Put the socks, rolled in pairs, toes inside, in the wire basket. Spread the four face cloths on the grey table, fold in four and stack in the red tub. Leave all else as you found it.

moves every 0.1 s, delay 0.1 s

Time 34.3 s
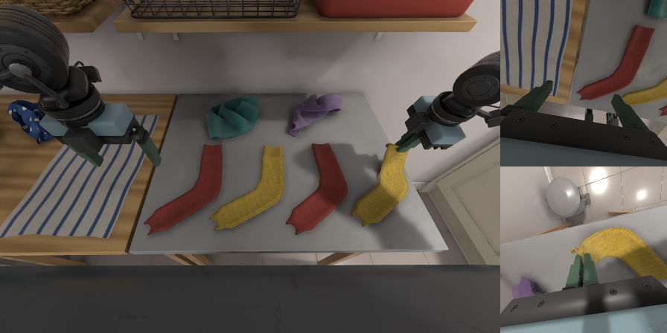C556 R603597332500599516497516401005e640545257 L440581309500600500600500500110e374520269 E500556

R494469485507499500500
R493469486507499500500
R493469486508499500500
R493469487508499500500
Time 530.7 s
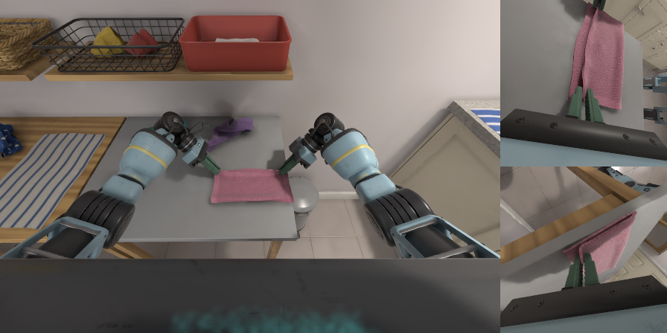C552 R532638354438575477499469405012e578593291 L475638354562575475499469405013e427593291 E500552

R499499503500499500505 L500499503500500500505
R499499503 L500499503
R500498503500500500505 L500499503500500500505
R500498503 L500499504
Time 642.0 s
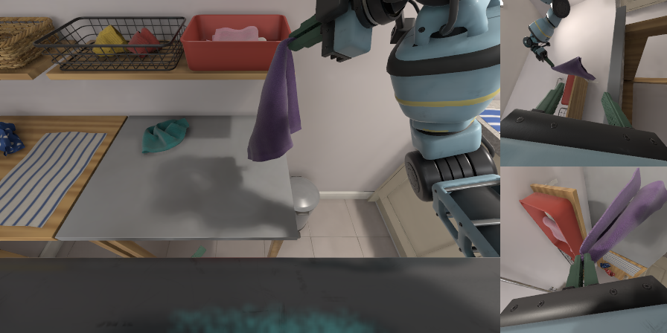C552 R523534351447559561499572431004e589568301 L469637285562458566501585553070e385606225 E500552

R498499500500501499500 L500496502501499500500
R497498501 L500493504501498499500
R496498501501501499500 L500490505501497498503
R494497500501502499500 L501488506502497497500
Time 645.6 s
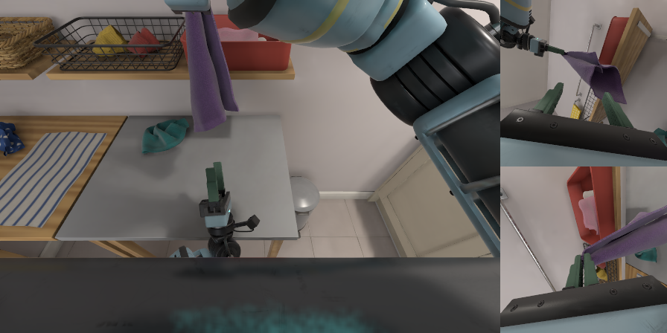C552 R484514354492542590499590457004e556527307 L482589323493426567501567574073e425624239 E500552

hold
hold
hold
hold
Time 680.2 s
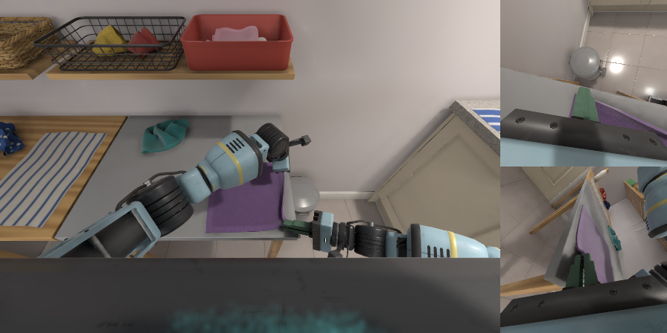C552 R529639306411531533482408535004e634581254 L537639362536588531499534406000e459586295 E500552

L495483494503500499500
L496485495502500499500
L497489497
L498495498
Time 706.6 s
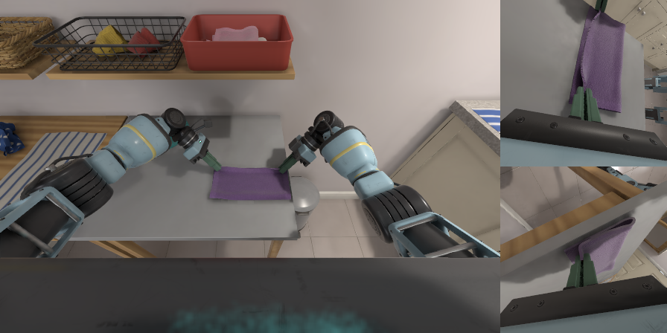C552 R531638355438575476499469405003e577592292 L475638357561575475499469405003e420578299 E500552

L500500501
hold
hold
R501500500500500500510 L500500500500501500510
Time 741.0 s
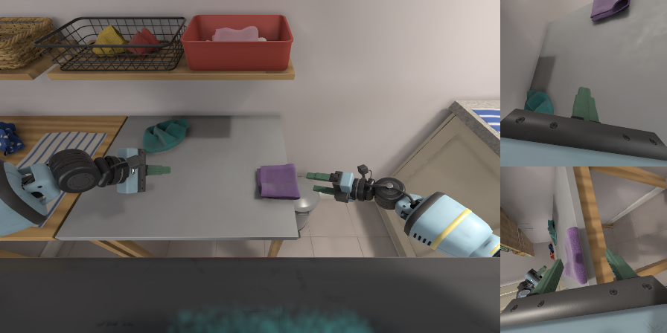C552 R556638343422542546547588499079e629590250 L441617340551569552499561421000e364564254 E500552

R490502502
R487503503
R484504504
R483504504
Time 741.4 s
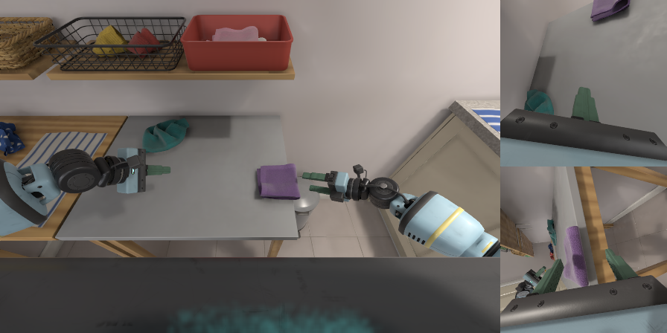C552 R552639344422542546547588499079e627592252 L441617340551569552499561421000e364564254 E500552

R482504504
R483503505
R484504504
R486503503
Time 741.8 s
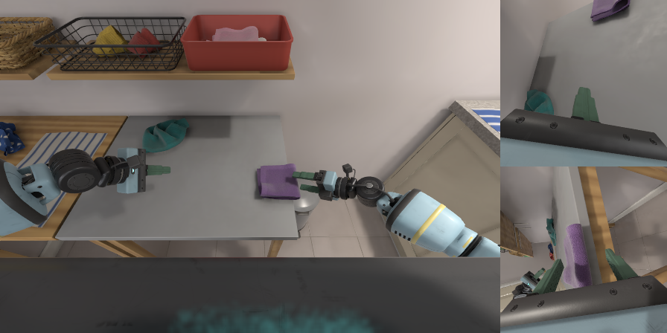C552 R545640346422542546547588499079e623594256 L441617340551569552499561421000e364564254 E500552

R490502502
R493502501
hold
hold
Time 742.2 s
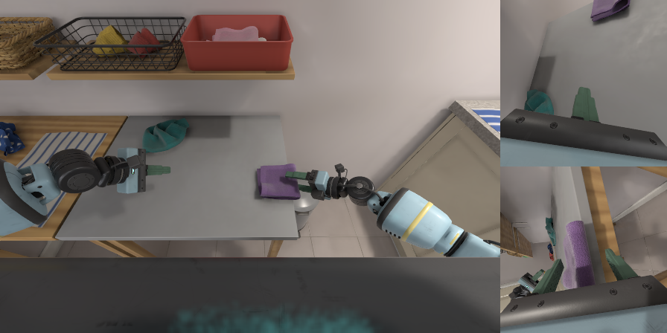C552 R540642347422542546547588499079e621595259 L441617340551569552499561421000e364564254 E500552

R500499501500500500488
hold
R500500500
hold
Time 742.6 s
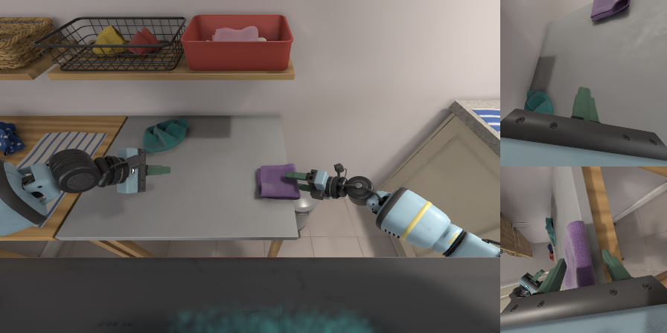C552 R540642347422542546547588499067e621595259 L441617340551568552499561421000e364564254 E500552

R501500500500500500489
R501499500
R501498500500500500490
R501498500
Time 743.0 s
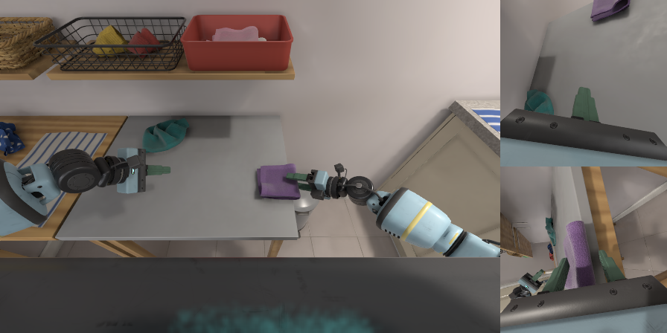C552 R540642347422542546547588499056e621595259 L441617340551569552499561421000e364564254 E500552

R501498500500500500489
R501498500
hold
R500499500
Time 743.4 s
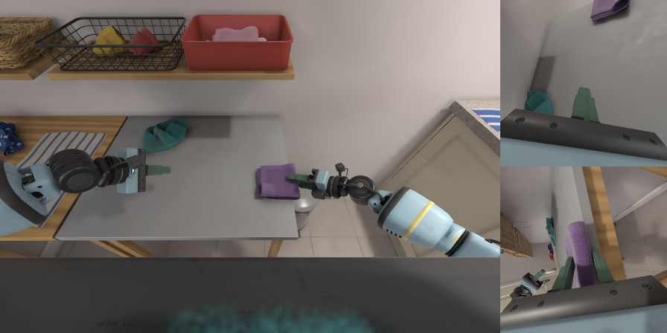C552 R540641347422542546547588499035e621594259 L441617340551569552499561421000e364564254 E500552

R500499500500500500490
hold
R500500500500500500497
hold
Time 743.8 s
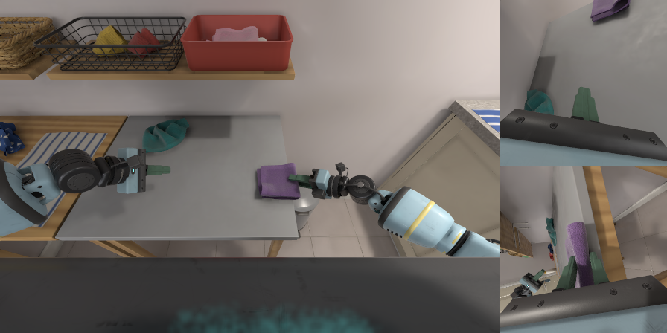C552 R541640347422542546547588499025e622594259 L441617340551569552499561421000e364564254 E500552

R500500500500500500490
R500500500500500500490
R500500500500500500493
R500500500500500500493
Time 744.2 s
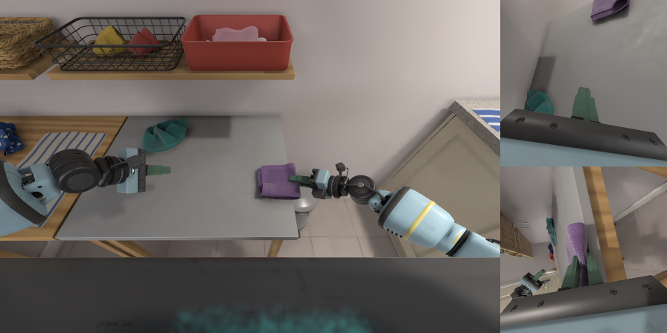C552 R541640347422542546547588499014e622594259 L441617340551569552499561421000e364564254 E500552

R500500500500500500495
R500500500500500500495
R500500500500500500495
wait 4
R500499500500500499500
R500497500500500498500
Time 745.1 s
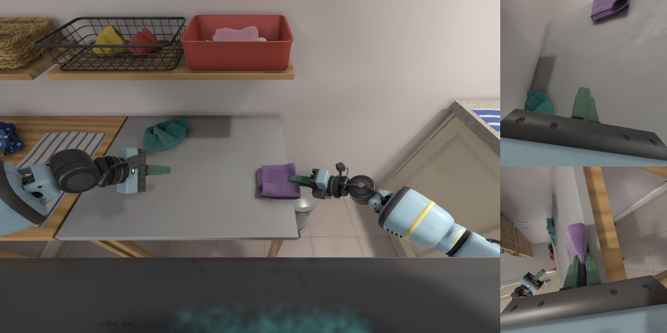C552 R540640347422542546547588499010e622594259 L441617340551569552499561421000e364564254 E500552

R499494500500500498500
R498493500500500497500
R498490501500500496500e508481512
R498488501500500495500e508478513
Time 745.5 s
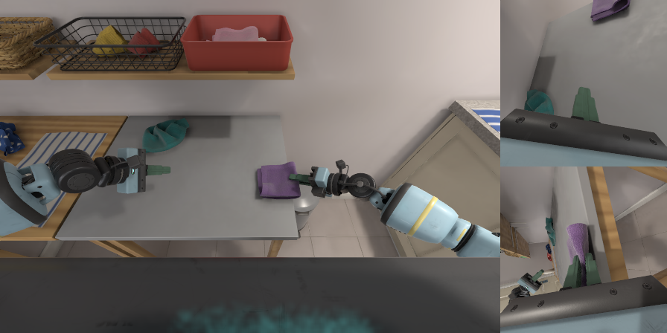C552 R540638347424545546551586499010e623591261 L441617340551569552499561421000e364564254 E500552

R497486500500500495500e507479512
R497485500500500495500
R497485500500500495500
R497483501500500495500
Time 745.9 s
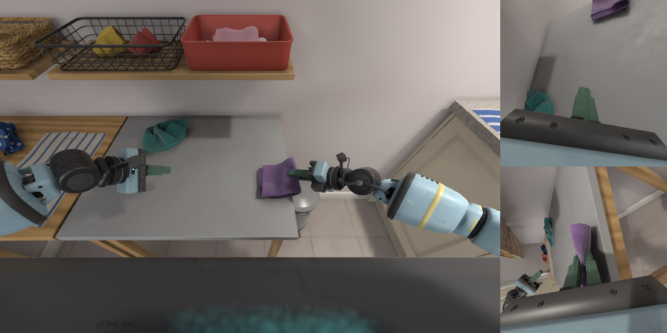C552 R539631348428551547557582499010e627582266 L441617340551569552499561421000e364564254 E500552

R497483501500500496500
R497483501500500496500
R497482501500500497500
R497481501500500498500
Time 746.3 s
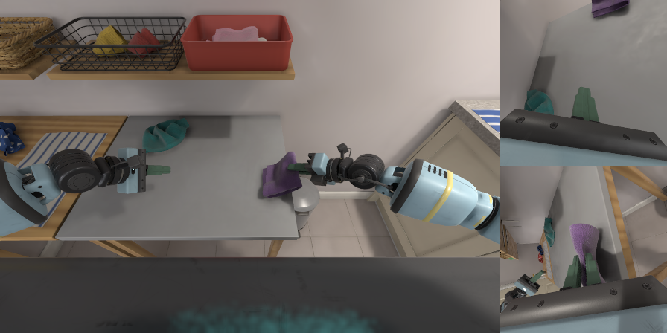C552 R537624348431555547562578499010e628577269 L441617340551569552499561421000e364564254 E500552

R496480500500500498500
R496478501500500498500
R497476501500500497500e501489506
R496475501e501488507
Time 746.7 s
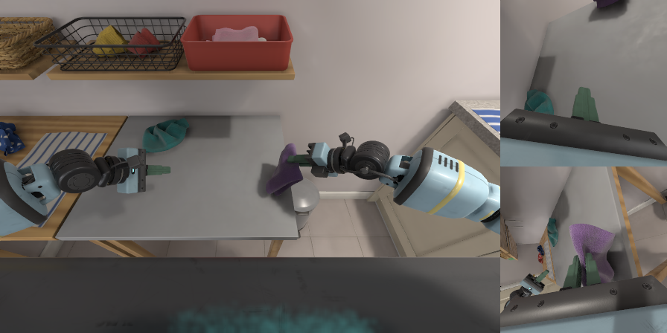C552 R536615348433557547564576499010e628574270 L441617340551568552499561421000e364564254 E500552

R496474501500500498500
R495473501500500498500
R495471501500500498500
R495470501500500498500
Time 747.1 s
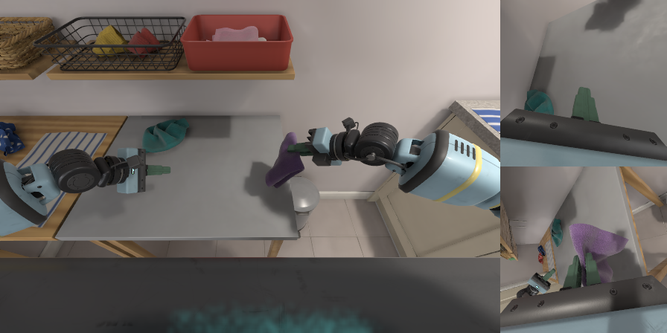C552 R534602348435559547567574499010e629570273 L441617340551568552499561421000e363564254 E500552

R496470501500500498500
R496469501500500498500
R495470501e497485510
R495469502500499499500e497484510
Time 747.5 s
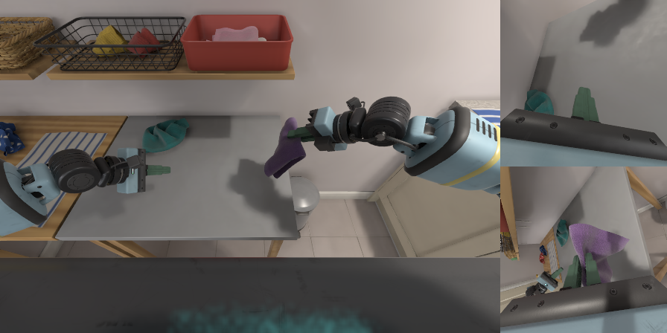C552 R532589349436561547569573499010e628565276 L441617340551569552499561421000e364564254 E500552

R495469502e495486510
R495470502500500499500
R495470502
R494471502
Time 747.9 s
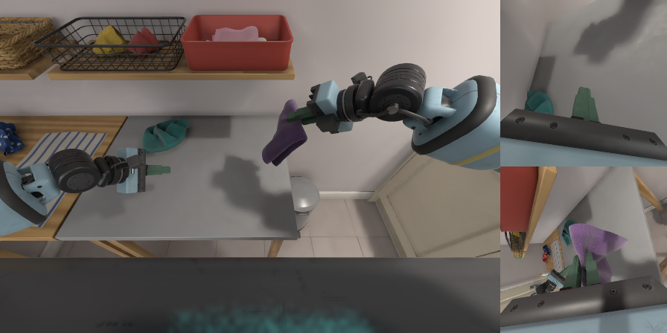C552 R530575350437562546569572499010e626559280 L441617340551568552499561421000e364564254 E500552

R494469502500500499500
R494469503
R494466505
R493464505
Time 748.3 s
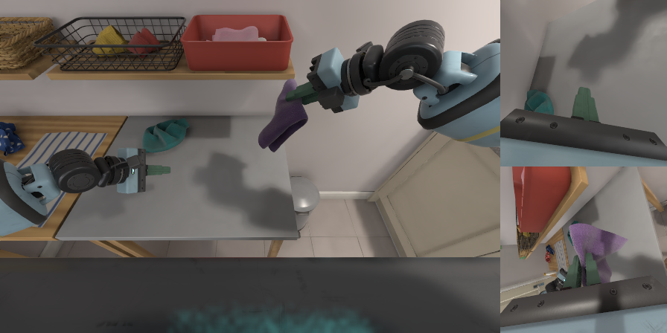C552 R527561351437562546570572499010e623553285 L441617340551569552499561421000e364564254 E500552

R492462506e488479512
R492461507e487477512
R491461508
R491462508
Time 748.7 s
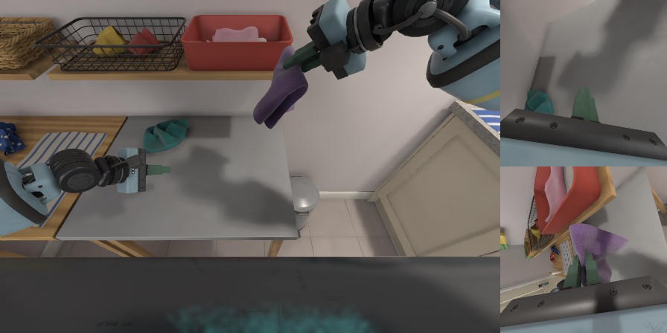C552 R524544354437562546570572499010e618545291 L441617340551568552499561421000e364564254 E500552

R492461508
R492463508
R492465508500501500500
R493466508
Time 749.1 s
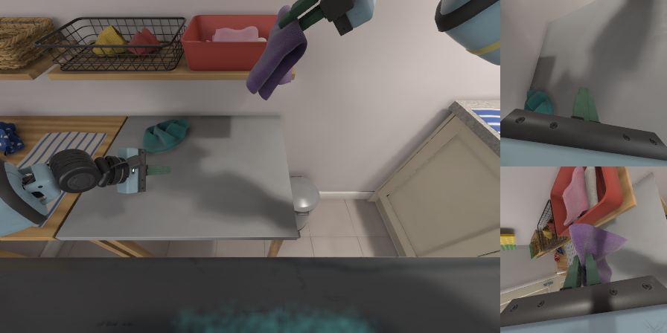C552 R520528357437562546570572499010e610536296 L441617340551569552499561421000e364564254 E500552

R494469508
R494474507
R495478506
R496482504
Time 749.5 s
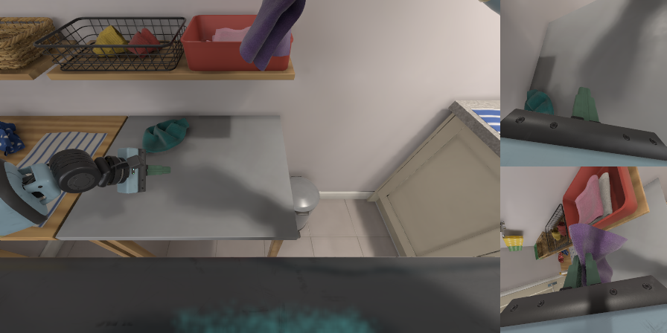C552 R517515360437562546570572499010e603527299 L441617340551569552499561421000e364564254 E500552

R498487503
R498492502
hold
hold
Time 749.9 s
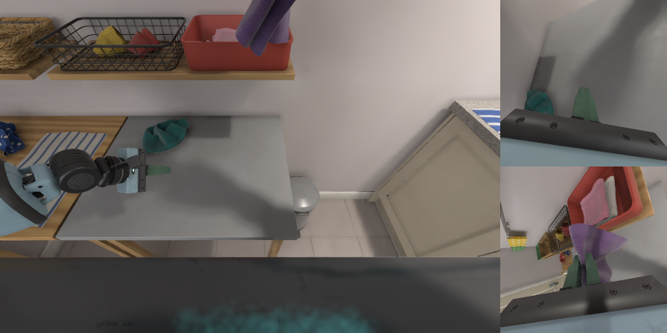C552 R516510362437562546570572499010e599523300 L441617340551569552499561421000e364564254 E500552

hold
hold
E500490
E500466
E500438
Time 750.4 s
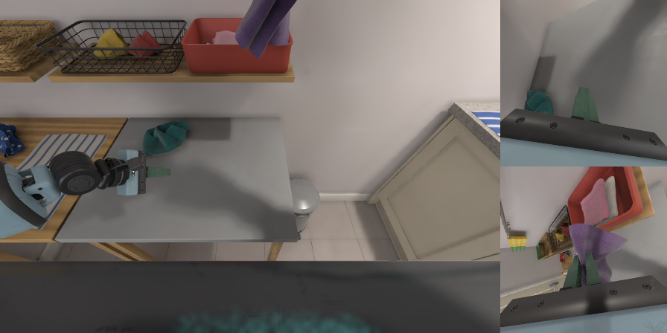C551 R516510361437562547570572499010e599524299 L441617340551569552499561421000e364565254 E500551

E500421
E500426
E500450
hold
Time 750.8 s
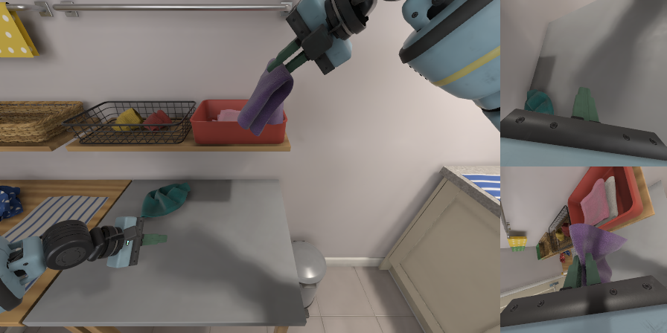C533 R516516358437562547570572499010e599530296 L441623336551569552499561421000e364571250 E500533

hold
hold
hold
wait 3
B502504500
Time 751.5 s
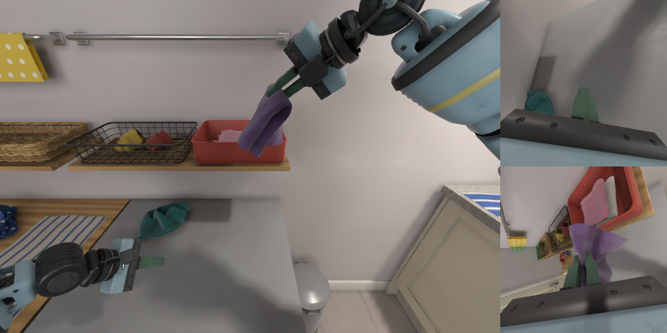C530 R516517357437562547570572499010e599531295 L441625336551569552499561421000e364572250 E500530

B506511500
R498500501 B510519499
B513525499
B514530499
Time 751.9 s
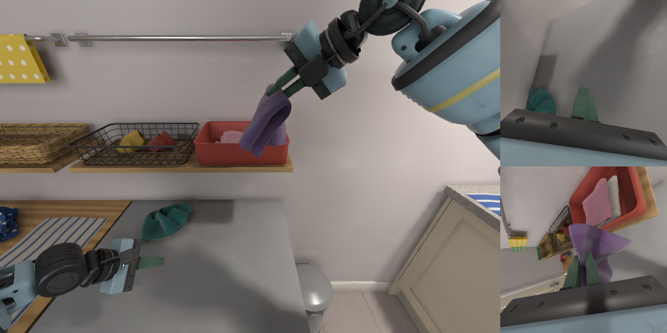C530 R516517357437562547569572499010e598531295 L441624336551569552499561421000e363572250 E500530

B515531499
B515530499
B514527500
B511521500
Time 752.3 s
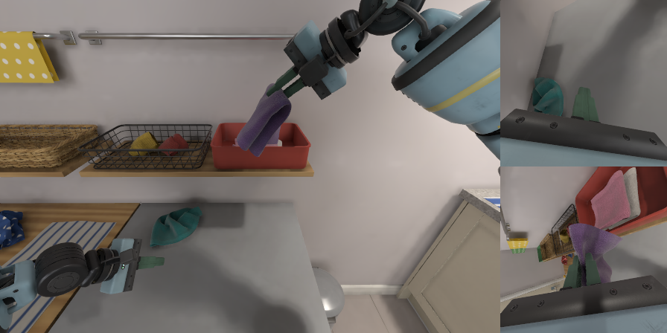C530 R516517357437562547570572499010e599531295 L441625336551568552499561421000e364572250 E500530

B507514500
B503507500
hold
hold
